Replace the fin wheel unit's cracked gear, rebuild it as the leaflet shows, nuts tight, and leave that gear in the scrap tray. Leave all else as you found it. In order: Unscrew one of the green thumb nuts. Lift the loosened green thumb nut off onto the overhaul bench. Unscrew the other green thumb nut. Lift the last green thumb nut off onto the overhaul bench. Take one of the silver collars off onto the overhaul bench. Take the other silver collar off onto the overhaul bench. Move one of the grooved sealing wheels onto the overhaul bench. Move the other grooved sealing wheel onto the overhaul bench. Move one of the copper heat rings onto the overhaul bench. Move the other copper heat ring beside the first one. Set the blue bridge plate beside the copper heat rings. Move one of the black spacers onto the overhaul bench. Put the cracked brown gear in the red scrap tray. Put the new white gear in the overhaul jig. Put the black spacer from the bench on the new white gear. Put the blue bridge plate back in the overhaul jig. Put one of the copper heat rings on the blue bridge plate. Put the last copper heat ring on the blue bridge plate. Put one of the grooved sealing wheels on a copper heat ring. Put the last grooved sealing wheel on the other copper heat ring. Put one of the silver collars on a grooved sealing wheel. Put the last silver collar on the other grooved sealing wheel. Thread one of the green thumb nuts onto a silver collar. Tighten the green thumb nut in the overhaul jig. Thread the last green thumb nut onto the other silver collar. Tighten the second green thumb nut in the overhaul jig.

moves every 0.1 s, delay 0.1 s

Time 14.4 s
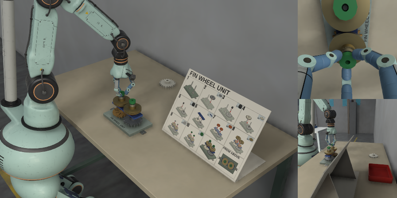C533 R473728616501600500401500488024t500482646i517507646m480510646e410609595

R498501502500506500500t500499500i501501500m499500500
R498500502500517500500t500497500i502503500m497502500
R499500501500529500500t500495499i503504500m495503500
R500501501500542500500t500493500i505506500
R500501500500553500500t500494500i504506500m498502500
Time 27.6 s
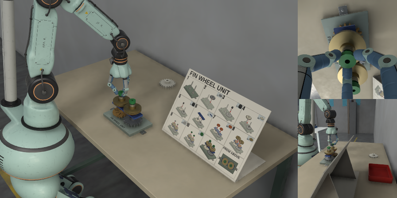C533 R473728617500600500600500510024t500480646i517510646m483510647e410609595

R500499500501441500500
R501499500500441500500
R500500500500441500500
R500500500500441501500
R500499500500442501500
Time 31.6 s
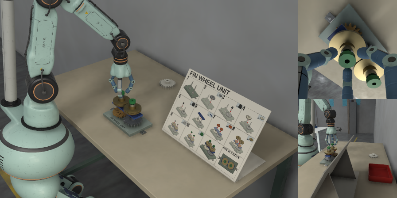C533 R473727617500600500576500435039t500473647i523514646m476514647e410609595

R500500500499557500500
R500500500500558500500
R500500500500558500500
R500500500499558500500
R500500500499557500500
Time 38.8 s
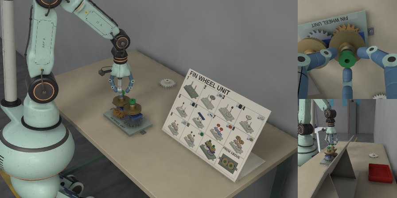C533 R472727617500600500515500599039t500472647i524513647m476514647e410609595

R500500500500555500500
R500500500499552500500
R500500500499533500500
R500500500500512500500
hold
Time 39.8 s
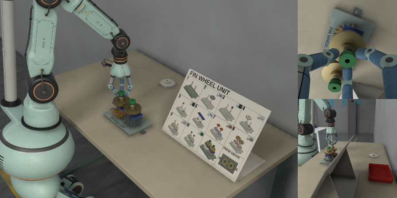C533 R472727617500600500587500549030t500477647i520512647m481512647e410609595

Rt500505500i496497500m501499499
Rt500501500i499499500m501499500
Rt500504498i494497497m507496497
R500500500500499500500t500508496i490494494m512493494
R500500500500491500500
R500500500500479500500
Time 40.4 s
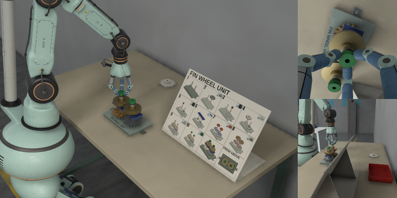C533 R473727617500600500586500551024t500480647i517510646m482510647e410609595

R500500500501463500500
R500499500501450500500i491494496
R500499500500445500500m512495495
R500499500500443500500t500509496i489493495m513494494
R500499500501442500500t500510496i488492494m514493493
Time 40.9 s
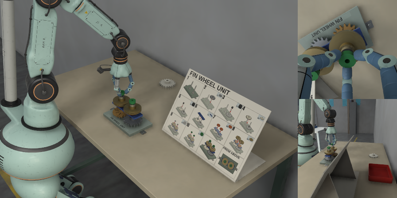C533 R473727617500600500522500598024t500480646i517511646m482510647e410609595

R500499500501442500500t500510495i487492493m515493492
R500499500500442500500
R500499500500442500500m515493493
R500499500501443500500
R500499500501442500500
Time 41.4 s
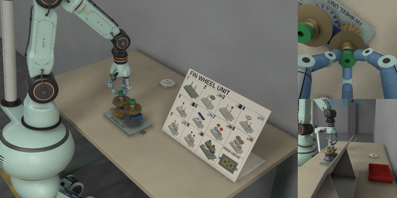C533 R473727617500600500425500566024t500480646i517510646m483510646e410609595

R500499500500442500500
R500499500500447500500
R500497500501467500500
R500495500501490500500
R500492500500511500500t500508497i489493495m512493494
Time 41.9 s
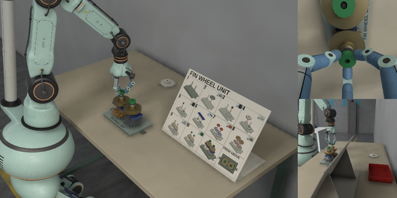C533 R473725617500600500401500489024t500480646i517510646m483510646e409609595

R502490502499526500500t500507498i491495496m510495496
R507493508499540500500t500507497i491494495m511494495
R513499514500551500500t500509496i489494494m512494494
R520505521500556500500t500510496i488493494m514493494
R524510526499557500500i487493494m514492493
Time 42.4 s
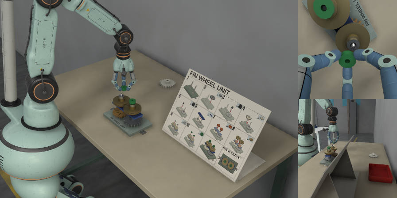C533 R477723621500600500415500553024t500480646i517510646m483510646e410609596

R526515528499556500500t500510496
R526520529500557500500
R524525526500557499500
R522530524500557499500
R517535518500556499500
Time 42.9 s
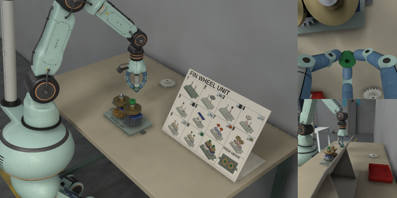C533 R490733635499600499505501600024t500480646i517510646m483510646e428616605

R512538513500555499500
R507538507500547499500
R502534502500534499500
R500527500501519500500
R500520500501506500500
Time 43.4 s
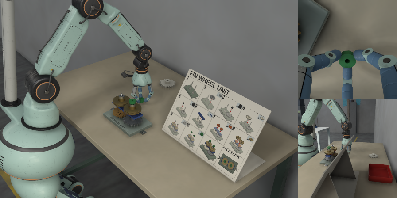C533 R495753641500600499576501564024t500480646i517510646m483510646e443626614

R500514500t500509496i489494495m512494494
R499510500t500507497i491495496m510495495
hold
Rm511495495
Rt500508497i489493495m513494495
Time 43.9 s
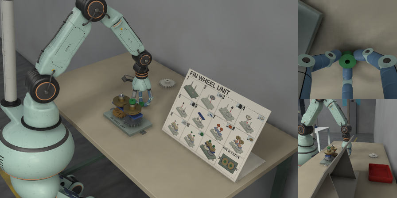C533 R495758641500600500578500563024t500480646i517510646m483510646e446629615

Rt500510496i488493494m514493494
Rt500508497i490494495m511494495
Rt500502499i497498499m504498499
Rt500499500i501501500m499501500
Rt500497500i503502500m497502500
R500501500t500495500i504502500m496502500
R500495500t500492500i506503500m494503500
R500487500500502500500t500495500
R500478500500513500500
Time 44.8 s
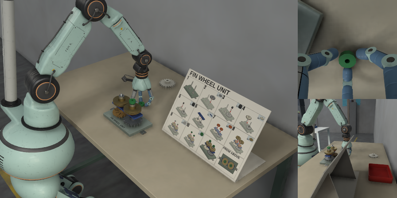C533 R495757641500600500578500563037t500473646i522513646m477513646e446629615

R501470499500527500500
R500464496499542500500
R498462491499553500500
R496463483499558500500
R494466475500558500500
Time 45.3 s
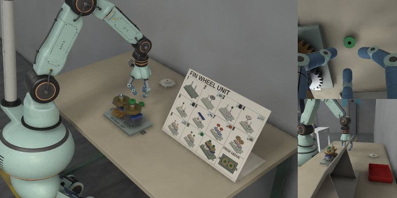C533 R494739638500600500600500497041t500472646i525515646m475515646e437621610

R493470470500558500500
R492474467499558501500
R492478465499558501500
R492482462499559500500
R492485462499558500500
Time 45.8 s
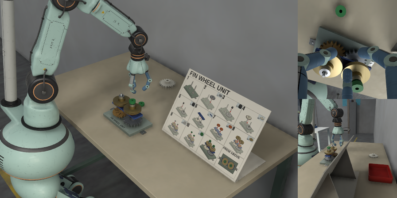C533 R490724620500600500544500410041t500472646i525515646m475515646e424613600

R492488464499558500500
R492492469499558501500
R494494474499559501500
R496498481499558500500
R497502487499557500500
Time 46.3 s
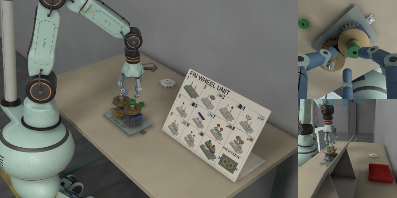C533 R486719602500600501432501427041t500472646i525514646m475515646e414610595

R498506493499548500500
R499508498499535501500
R500505500499519500500
hold
R500500500500501500500
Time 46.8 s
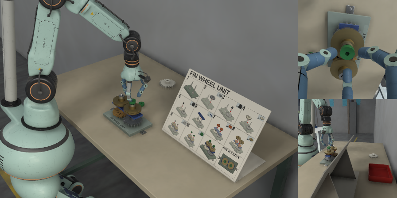C533 R485722601500600500404500473041t500472646i525514646m475515646e415610595

R500500500
R500501500t500504500i497498500m504498500
R500508500
R500515500i497498500m504498500
R500515500t500504500i497498500m504497500
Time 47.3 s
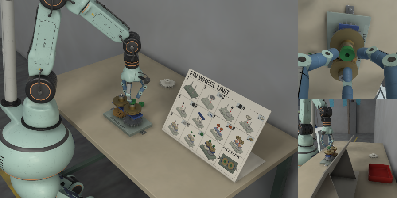C533 R485724601500600500404500474034t500475646i522513646m478513646e416610595

R500511500i497498500m504497500
Rt500504500i497498500m504497500
Rt500499500i497498500m502499500
Ri497498501m499500500
Rt500501500i499500500m502499499
R500501500t500511496i488493494m514492493
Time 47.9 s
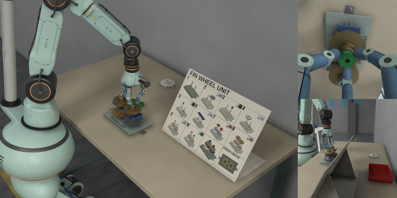C533 R485728601500600500404500474028t500477646i519511647m481511647e419611595

Rt500518492i479488487m523487487
Rt500518492i479488487m523487487
hold
R500500500500496500500m521487487
R500500500500492500500
R500500500500491500500
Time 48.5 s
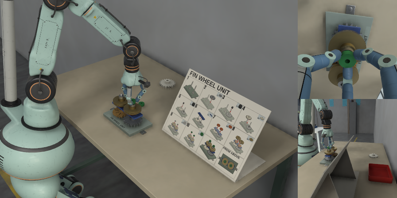C533 R485728601500600500405500470023t500480646i517510646m483510646e419611595

R500500500500491500500
R500500500500491500500t500517491i479487487m524488486
R500500500500491500500t500520490i477485485m527487483
R500500500500490500500t500522488i475482482m530486480
R500500500500490500500t500523487i475481481m532486478
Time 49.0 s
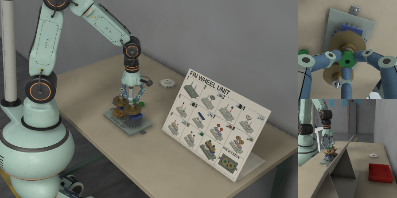C533 R485728601500600500410500456023t500481646i515512645m482508646e419611595

R500500500500491500500i476480481
R500499501500491500500m533488478
R499499501500490500500
R499500501500489500500i478478481m535490478
R499499500500484500500i479476481m535491478
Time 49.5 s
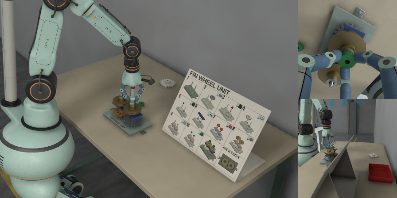C533 R486728600500600500419500441022t500481645i513513645m481506646e419611595

R499499500500477500500
R499500500500467500500i480475482m536492478
R499499500500461500500
R500499500500473500500
R501500499500489500500i472482480m529486480
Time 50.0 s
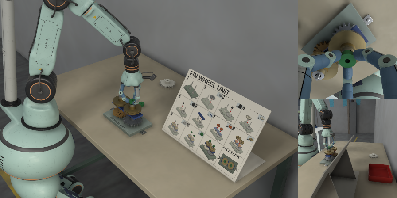C533 R485728601500600500456500410022t500481645i519508646m486511645e419611595

Ri469485480m526484481
hold
R502500499500499500500t500521489i472488483m523485484
R502500499500491500500t500518491i475490487m519487487
R502500499500480500500t500516492i478491489m516488489
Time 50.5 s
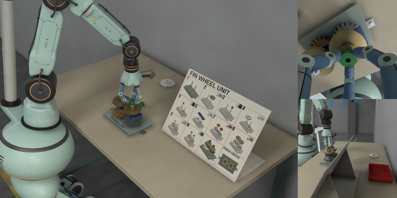C533 R485728601500600500466500406023t500481645i520507646m488512645e419611595

R502500499501464500500t500514494i481491491m515490491
R502500499501450500500t500512494i484491491m516492491
R501500500501444500500t500511495i486490493m516493492
R501500500501442500500i487491493m515494492
R501500500501442500500i487491494m515494493
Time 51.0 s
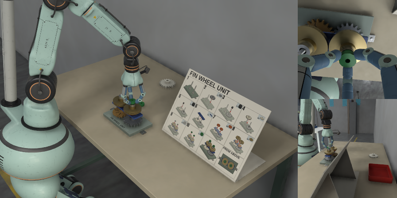C533 R485728601500600500536500407023t500480646i518510646m484510646e419611595

R501500500500443499500t500510495i488492494m514494493
R501500501500442499500
R500500501501441500500t500510496
R500500501501441501500i487492494m514494493
R500500501500442500500
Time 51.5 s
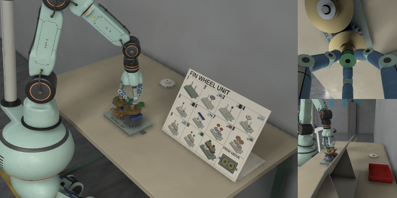C533 R485728600500600500599500489024t500480646i518510646m484510646e419611595

R500500501500442500500i488492494
R500500501500442500500
R500500501501442500500
R499500501501442500500
R499500500500442500500
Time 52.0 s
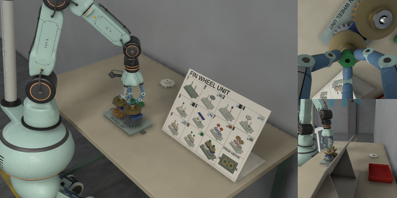C533 R486728601500600500556500583024t500480646i518510646m484510646e419611595

R499500500500441500500
R499500500500442500500
R499500500500443500500
R499500500500442500500t501510496m513495494
R499500500500442500500
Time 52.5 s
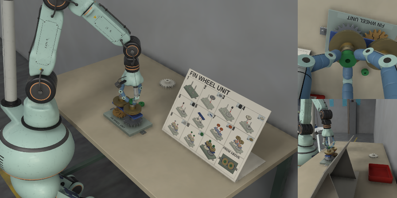C533 R486728601500600500454500589024t500480646i518510646m484510646e419611595

R499500499500441500500
R499500499501446500500
R499500499500466500500
hold
R500500499500498500500
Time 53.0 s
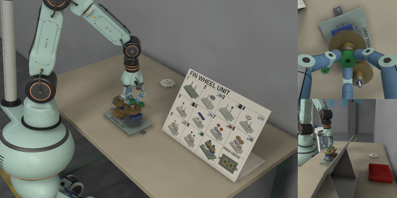C533 R485728601500600500401500515024t500480646i518510646m484510646e419611595

hold
hold
R499500499500502500500t501507497i490494496m510496496
R499500499500506500500t500502499i497498499m504499499
R500500499500516500500t500499500i501501500m499501500
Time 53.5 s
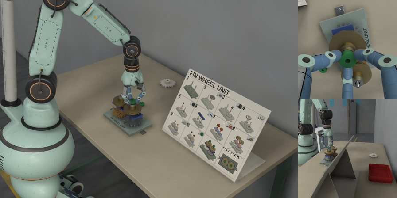C533 R485728601500600500401500514024t500480646i518510646m484510646e418611595

R500500499500529500500t500497500i503502500m497502500
R500500499500543500500t500495500i504503500m496502500
R500500500499553501500t500494500i505503500m494502500
R500500500499556501500i503502500
R500500500499557500500
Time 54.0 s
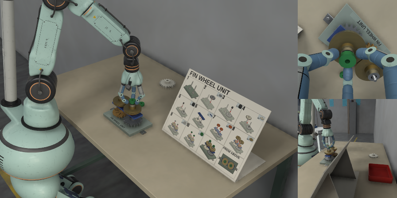C533 R485728601500600500427500569034t500475646i522513646m479513647e419611595

R500500500500558500500
R500500500500558500500
R500500500499558500500
R500500500499557500500
R500500500500557500500
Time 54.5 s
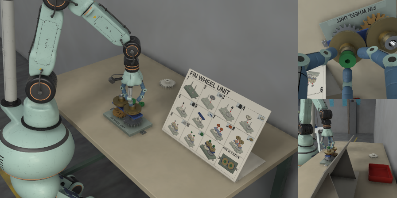C533 R485728601500600500526500596039t500472646i524514646m476514647e419611595

R500500500500558500500
R500500500500558500500
R500500500500558500500
R500500500499558500500
R500500500499558500500
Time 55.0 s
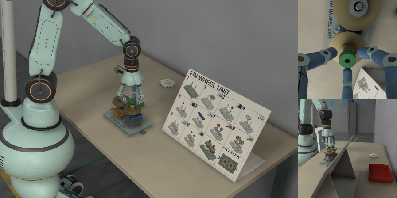C533 R485728601500600500597500524039t500472646i524514646m476514647e418611595

R500500500500558500500
R500500500500558500500
R500500500500558500500
R500500500500558500500
R500500500500558500500
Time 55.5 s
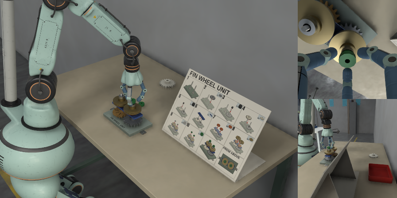C533 R485728601500600500566500425039t500472646i524514646m476514647e419611595

R500500500499557500500
R500500500499557500500
R500500500500557500500
R500500500500558500500
R500500500499558500500
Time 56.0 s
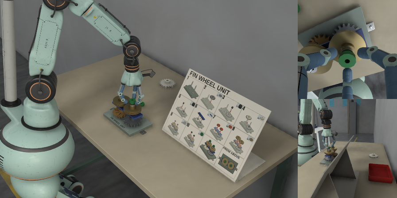C533 R485728601500600500466500406039t500472646i524514646m476514647e419611595

R500500500499558500500
R500500500500554500500
R500500500500534500500
hold
hold
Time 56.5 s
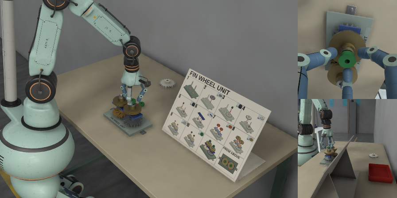C533 R485728601500600500404500472039t500472646i524514646m476514647e419611595

R500500500500500500500
hold
Rt500504500i496498500m504497500
hold
R500500500500499500500t500504500i496498500m504497500
Rt500504500i496497500m505498500
R500500500500500500500t500504500i496497500m505498500
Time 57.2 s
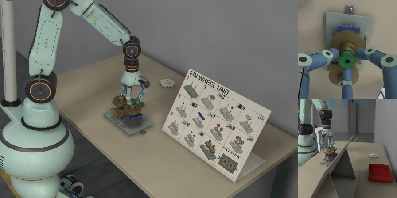C533 R485728601500600500404500473031t500476646i520512646m479511647e419611595

Rt500504500i496497500m505497500
Rt500501500i499499500m502499499
Rt500504498i494497497m507496496
R500501500500499500500t500508496i489494494m512493493
R500501500500491500500t500511495i486492492m515491492
R500500500500479500500t500510496i487493493m514492493
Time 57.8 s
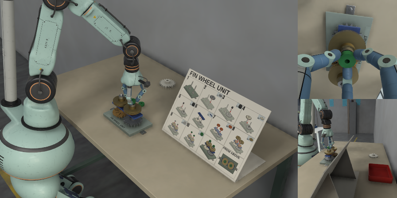C533 R485728601500600500404500471024t500479646i517510646m483510646e419611595

R500500500500463500500
R500499500500449500500
R500499500501442500500
R500500500501441500500
R500500500500441500500
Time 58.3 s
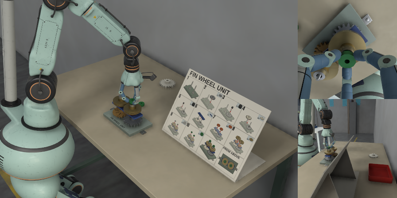C533 R485728601500600500457500410024t500480646i517510646m482509646e419611595

R500500500500442500500
R500500500501441500500
R499499500501442500500i489492494m515494493
R499499500500442500500
R499500500500441500500
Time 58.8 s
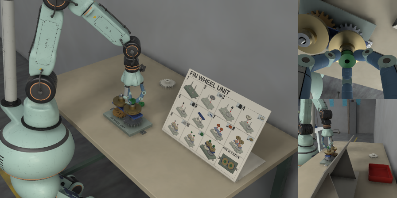C533 R485728601500600500560500420024t500480646i517510646m483510646e419611595

R500500500501441500500
R500499500501441500500
R500500500500441500500
R500500500500440500500
R500499500500442500500
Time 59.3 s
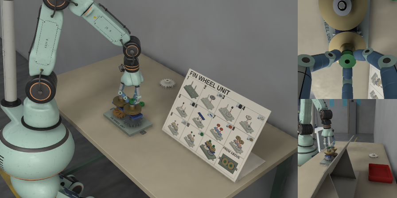C533 R485728601500600500598500517024t500480646i517510646m483510646e419611595

R500500500501441500500
R500500500501441500500
R500499500500442500500
R500500500500441500500
R500500500500441500500
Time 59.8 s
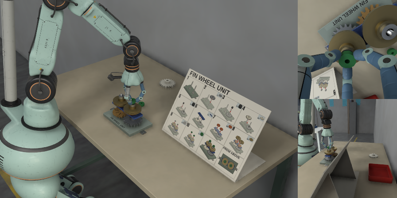C533 R485728601500600500530500595024t500480646i517510646m483510646e419611595

R500500500501441500500
R500500500501441500500
R500500500500441500500
R500500500500441500500
R500500500501441500500
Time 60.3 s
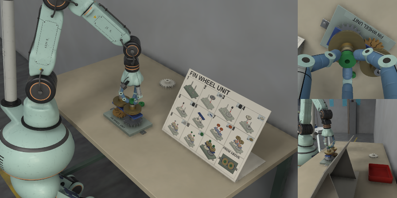C533 R485728601500600500428500570024t500480646i517510646m483510646e419611595

R500500500501446500500
R500500500500465500500
R500500500500487500500
Ri488492494m513493494
Rt500506497i492495496m509495496
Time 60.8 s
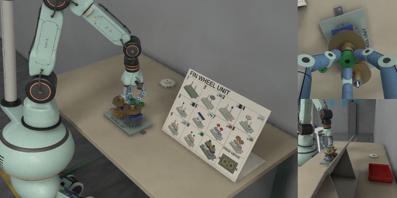C533 R485728601499600500401499513024t500480646i517510646m483510646e419611595

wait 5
R500500500500501500500t500503499i496497498m505498498
R500500500500505500500t500500501i499500500m501500500
R500500500500516500500t500498500i502501500m498501500
R500501500500528500500t500496500i503502500m496502500
R500501500499542500500t500496500i503503500
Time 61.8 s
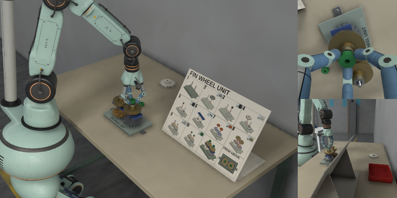C533 R485728601500600500403500524027t500478647i519510646m482511647e419611595

R500500500499552500500t500497500m497501500
R500500500499557500500i503502500m497502500
R500500500500558500500t500499500
R500500500500558500500t500499500
R500500500499557500500t500499500
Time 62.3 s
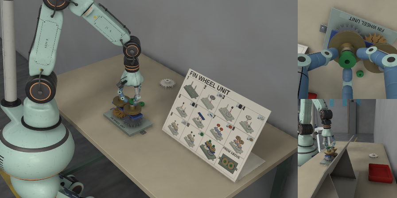C533 R485728601500600500463500593037t500474646i523513646m477513647e419611595

R500500500499558500500
R500500500500558500500
R500500500500557500500
R500500500500558500500
R500500500500558500500
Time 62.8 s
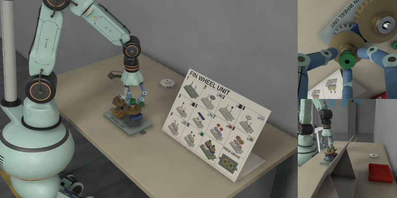C533 R485728601500600500564500577038t500473646i523514646m477514647e418611595

R500500500500558500500
R500500500500558500500
R500500500500557501500
R500500500500558501500
R500500500499557500500
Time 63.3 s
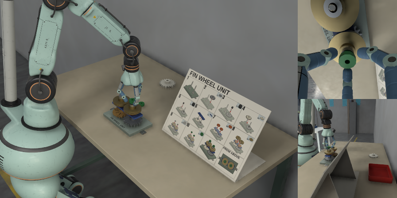C533 R485728601500600500598500480038t500473646i523514646m477514647e419611595

R500500500499557500500
R500500500499558500500
R500500500500558500500
R500500500500557500500
R500500500499557500500
